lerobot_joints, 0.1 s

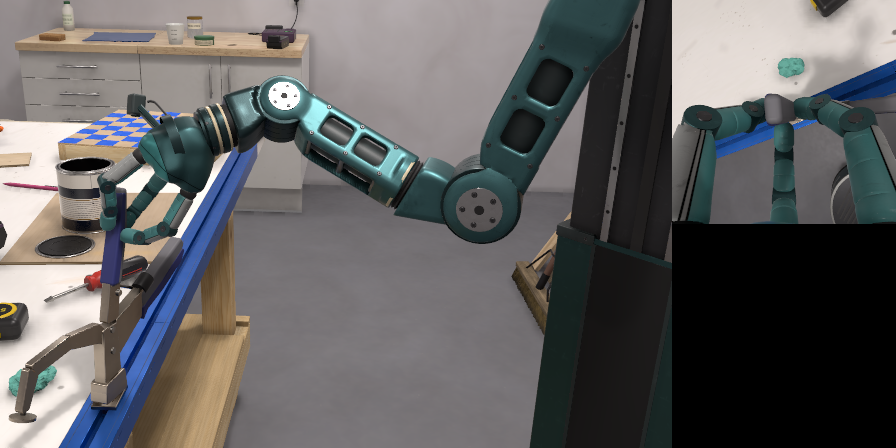R joints 58 14 103 46 -53 122, 443 -410 1090, 49 -39 -78, -82 10 -57, 15, tips 0 -18 151, 15 9 152, -11 6 149. Torso joints 831. Camera 871 415 1440, -64 -68 -36, -73 68 2
{"j1.pos": 58.4, "j2.pos": 14.0, "j3.pos": 102.6, "j4.pos": 46.1, "j5.pos": -53.3, "j6.pos": 122.0, "grip.pos": 10, "thumb_x.pos": 0.0, "thumb_y.pos": -17.6, "thumb_z.pos": 150.6, "index_x.pos": 14.9, "index_y.pos": 8.6, "index_z.pos": 152.3, "middle_x.pos": -10.8, "middle_y.pos": 6.2, "middle_z.pos": 148.7, "t1.pos": 831.0}

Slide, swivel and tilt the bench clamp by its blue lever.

{"j1.pos": 57.1, "j2.pos": 9.0, "j3.pos": 106.0, "j4.pos": 41.1, "j5.pos": -43.4, "j6.pos": 129.5, "grip.pos": 0, "thumb_x.pos": 0.0, "thumb_y.pos": 0.7, "thumb_z.pos": 140.3, "index_x.pos": -14.4, "index_y.pos": -7.0, "index_z.pos": 131.5, "middle_x.pos": 7.7, "middle_y.pos": -2.9, "middle_z.pos": 136.5, "t1.pos": 831.0}
